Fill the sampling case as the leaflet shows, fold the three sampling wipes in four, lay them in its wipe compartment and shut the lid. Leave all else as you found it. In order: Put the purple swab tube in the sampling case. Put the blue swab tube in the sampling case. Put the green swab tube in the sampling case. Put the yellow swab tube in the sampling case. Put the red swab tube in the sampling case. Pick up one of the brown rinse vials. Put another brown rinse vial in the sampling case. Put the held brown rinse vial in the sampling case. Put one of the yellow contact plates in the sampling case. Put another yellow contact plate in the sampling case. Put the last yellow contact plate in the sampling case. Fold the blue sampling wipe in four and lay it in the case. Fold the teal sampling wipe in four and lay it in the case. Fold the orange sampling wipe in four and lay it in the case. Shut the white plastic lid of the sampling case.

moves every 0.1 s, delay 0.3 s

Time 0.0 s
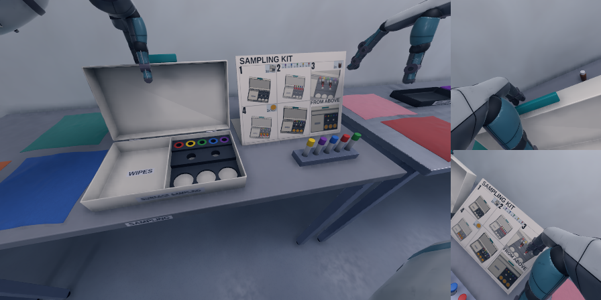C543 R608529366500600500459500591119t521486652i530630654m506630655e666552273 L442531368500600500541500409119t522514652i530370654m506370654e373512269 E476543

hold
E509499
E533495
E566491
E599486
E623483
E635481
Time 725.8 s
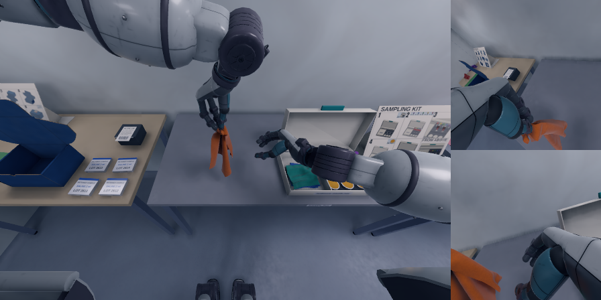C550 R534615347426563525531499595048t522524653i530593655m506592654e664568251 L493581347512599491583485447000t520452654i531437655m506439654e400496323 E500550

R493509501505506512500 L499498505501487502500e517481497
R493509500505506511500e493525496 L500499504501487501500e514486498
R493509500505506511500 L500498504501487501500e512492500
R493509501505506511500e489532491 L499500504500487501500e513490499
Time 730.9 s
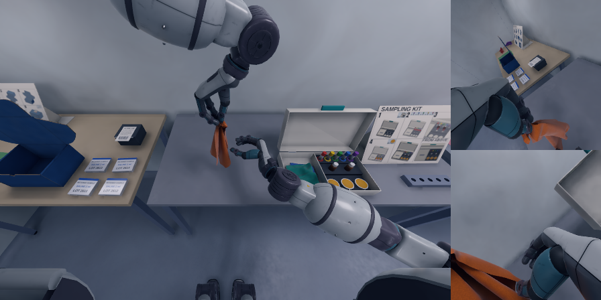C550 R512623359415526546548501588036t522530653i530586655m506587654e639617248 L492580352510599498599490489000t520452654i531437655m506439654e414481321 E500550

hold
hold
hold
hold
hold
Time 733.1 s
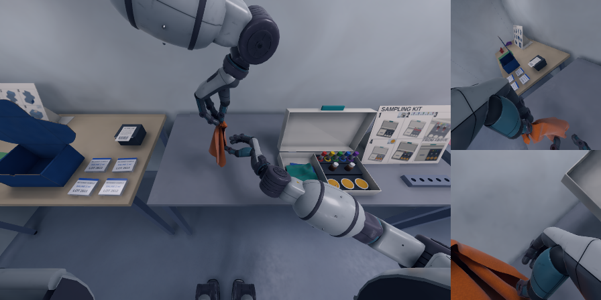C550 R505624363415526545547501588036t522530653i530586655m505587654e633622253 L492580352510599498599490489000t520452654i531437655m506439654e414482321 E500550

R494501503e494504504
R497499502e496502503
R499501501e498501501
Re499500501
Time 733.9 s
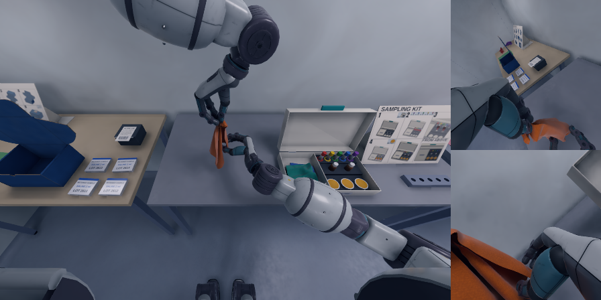C550 R501625365415526545547501588036t522530653i530586655m505587654e629624256 L492580352510599498599489489000t520452654i531437655m506439654e414482321 E500550

Ri500499500m500499500
Rt500504500i500495500m500495500
hold
Ri500495500m500495500
Rt500503500i500495500m500495500
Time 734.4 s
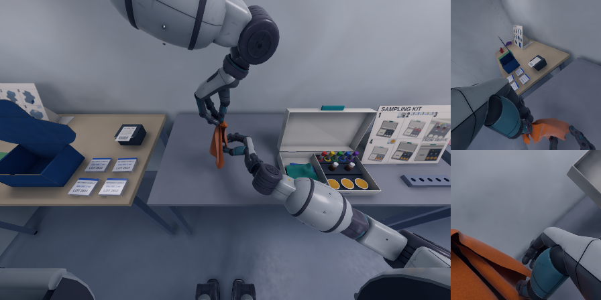C550 R501625365415526545547501588034t522530653i530584655m506585654e629624256 L492580352510599498599489489000t520452654i531437655m506439654e414482321 E500550

Rt499503500i500495500m500495500
Ri500495500m500495500
Rt500503500i500495500m500495500
Rt500503500i500495500m500495500
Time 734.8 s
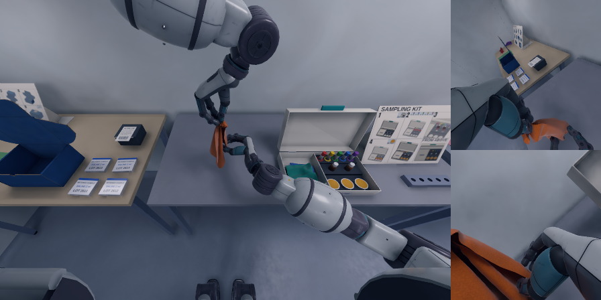C550 R501625365415526545547501588023t522535653i530578655m506579654e629624256 L492580352510599498599489489000t520452654i531437655m506439654e414482321 E500550

Rt500504500i500495500m500495500
Rt500504500i500494500m500495500
Rt500504500i500494500m500495500
Rt500504500i500494500m500495500
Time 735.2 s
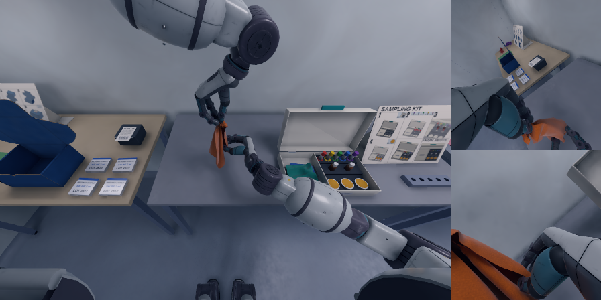C550 R501625365415526545547501588014t521538653i530572655m506573654e629624256 L492580352510599498599489489000t520452654i531437655m506439654e414482321 E500550

Rt500504501i500494500m500495500
Rt500504500i500494499m500495500
Rt500505500i500495499m500495500
Rt500506500m500495500
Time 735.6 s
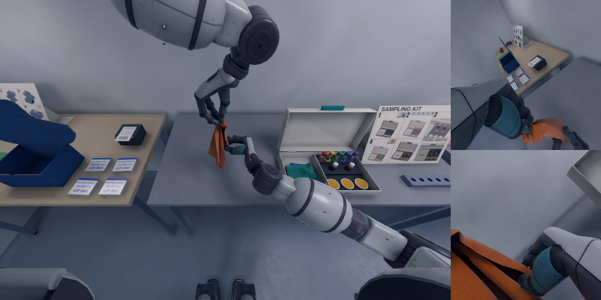C550 R501625365415526545547501588003t522543653i530565655m506567655e629624256 L492580352510599498599489489000t520452654i531437655m506439654e414482321 E500550

hold
Rt500507499
Ri499494498m500498499
Rt502518494i499487495m501495497
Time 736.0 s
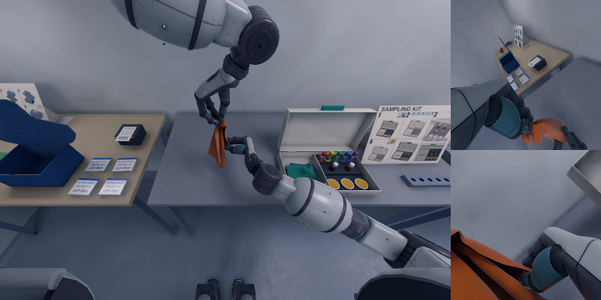C550 R501625365415526545547501588000t521546654i530563655m506561655e629624256 L492580352510599498599489489000t520452654i531437655m506439654e414482321 E500550

Rt504528489i498480492m501492495
Rt504532486i498478490m501491495
hold
hold
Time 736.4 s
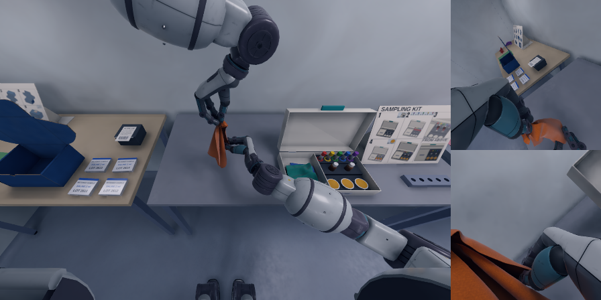C550 R501625365415526545547501588000t521547654i531563655m506560654e629624256 L492580352510599498599489489000t520452654i531437655m506439654e414482321 E500550

hold
hold
hold
hold
hold
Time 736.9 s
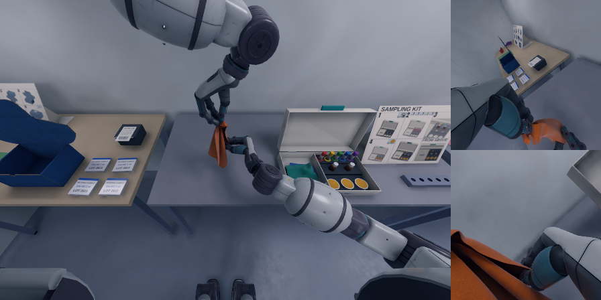C550 R501625365415526545547501588000t520549653i531562655m505559654e629624256 L492580352510599498599489489000t520452654i531437655m506439654e414482321 E500550

hold
hold
hold
hold
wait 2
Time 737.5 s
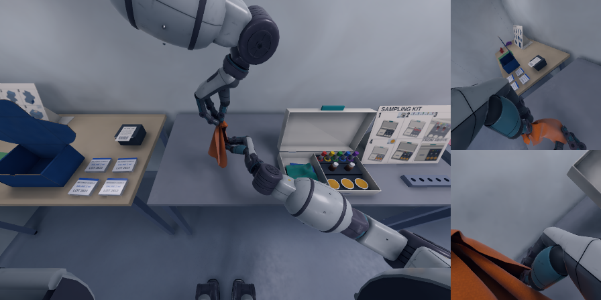C550 R501625365415526545547501588000t520549653i531562655m505559654e629624256 L492580352510599498599489489000t520452654i531437655m506439654e414482321 E500550

hold
hold
hold
hold
hold
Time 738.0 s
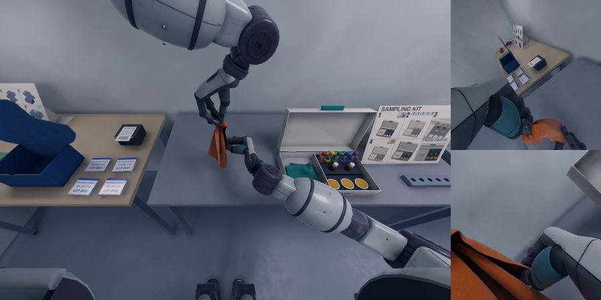C550 R501625365415526545547501588000t520549653i531562655m505559654e629624256 L492580352510599498599489489000t520452654i531437655m506439654e414482321 E500550

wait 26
R503499500500500498500 L500500500500501500500
R506498499499499496500 L500500500500503500500
R507497499498498496500 L500500500500505499500
R508497499498497496500 L500500499500506499500
R509496499498497495500 L500500499499506500500
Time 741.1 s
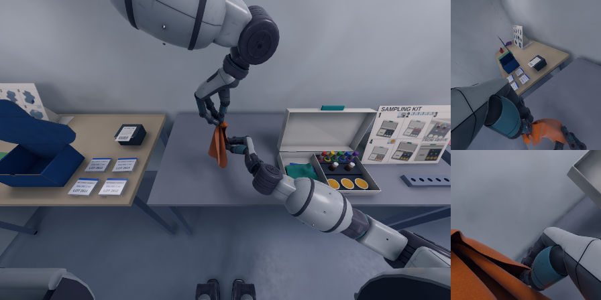C550 R502625365415527545547500588000t520549653i531562655m505559654e631622257 L492580352510599498599489488000t520452654i531437655m506439654e414482321 E500550

R509495498498497494500 L500500499500506500500
R510494498498497493500 L500500499500507499500
R510494498497497493500 L500500498499508499500
R511493498497497493500e517471510 L500500498499508499500
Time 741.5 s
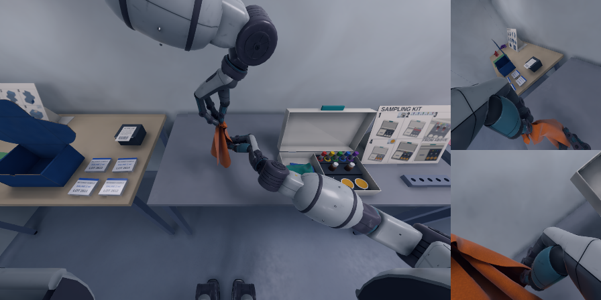C550 R505623364416534541544499590000t520549653i531562655m505559654e637615260 L492580352511599496597489480000t520452654i531437655m506439654e412482321 E500550

R512493497497496493500 L500501498500509499500
R512493496497496492500 L500500498500509499500
R512493495496496492500 L500501497499509500500
R513491495496495491500 L500500497499510500500
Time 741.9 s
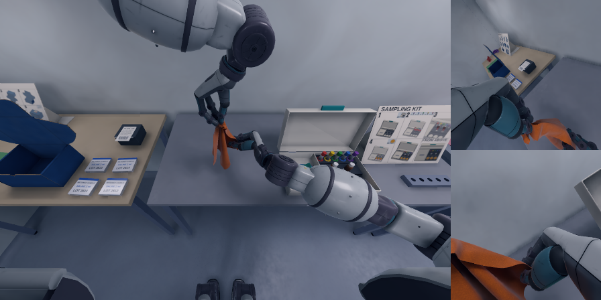C550 R510621363418544536539499592000t520549653i532562655m505559654e644603263 L492580351512599494594487468000t520452654i531437655m506439654e409482320 E500550

R513490495496495491500 L501500497500510499500
R512490495496496491500 L501501496500510498500
R512490494496495491500 L500501496499511499500
R512490493496495490500 L500501495499511499500e494498496
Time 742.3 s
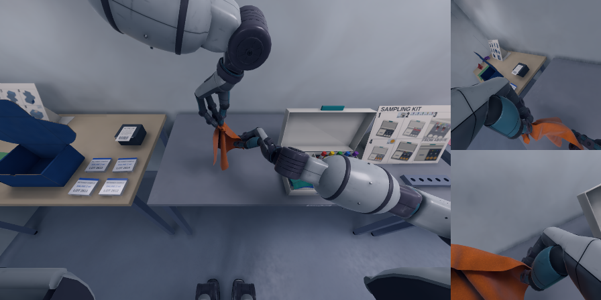C550 R515618360422556528533499594000t520549653i532562655m505559654e650591266 L492581350511599491588487455000t520452654i531437655m506439654e406483319 E500550

R512489493496495490500 L500501495499511499500e493499496
R512490493496495490500 L500502495499511499500
R511489493496495490500 L501502495500511499500
R511490492496495490500 L501503494500511499500
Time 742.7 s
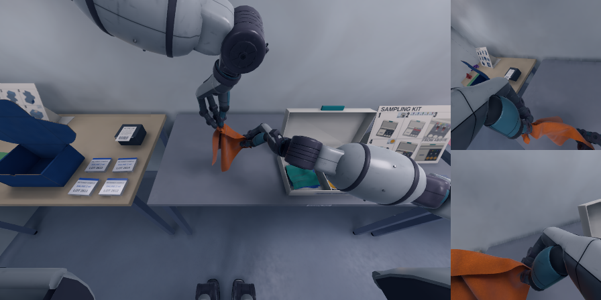C550 R521614357429567520527500596000t520549653i532562655m505559654e655580267 L493581347511599489579484441000t520452654i531437655m506439654e403483318 E500550

R510489491496495490500 L500503494499511499500
R510490491496495490500 L500503494499511499500
R509490491496495490500 L501503494499512499500
R509490491496495490500 L501504494499512499500
